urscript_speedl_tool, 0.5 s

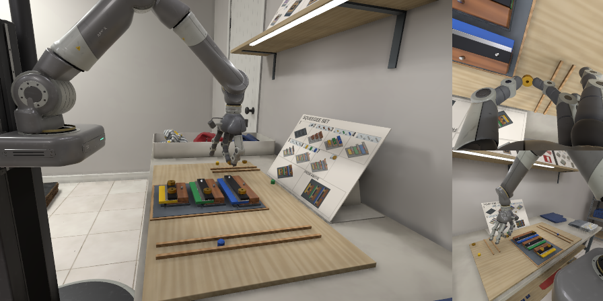R 28 245 906, -1 100 2, -50 -2 87, 19, tips 0 -23 176, 30 106 171, 0 20 178, -30 106 170. Base. Camera 341, 1 23 97, 100 -4 0

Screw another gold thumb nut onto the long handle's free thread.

speedl(in_tool([0.067, -0.091, -0.003, -0.01, 0.03, -1.64]), a=5)
rq_move(247)
set_thumb([0.000, 0.000, 0.000])
set_index([0.000, 0.000, 0.000])
set_middle([0.000, 0.000, 0.000])
set_ring([0.000, 0.000, 0.000])
set_base([0.000, 0.000, 0.000])
